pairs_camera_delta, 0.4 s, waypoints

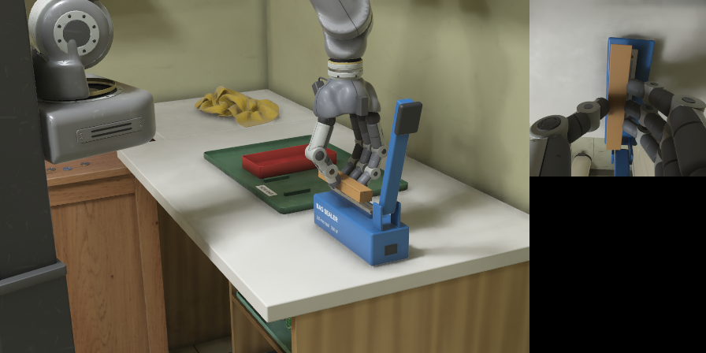R 143 -5 1457, 3 95 32, 91 -16 37, 17, tips 0 -23 175, 30 19 178, 0 18 178, -30 17 178. Camera 590, -3 -95 -32

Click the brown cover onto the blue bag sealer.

position x=+18 y=+6 z=+10 rotation rx=+0.1 ry=+0.0 rz=-0.3 grip=-15 thumb thumb_x=+0 thumb_y=+33 thumb_z=-17 index index_x=+0 index_y=-19 index_z=-8 middle middle_x=+0 middle_y=-20 middle_z=-8 ring ring_x=+0 ring_y=-20 ring_z=-9
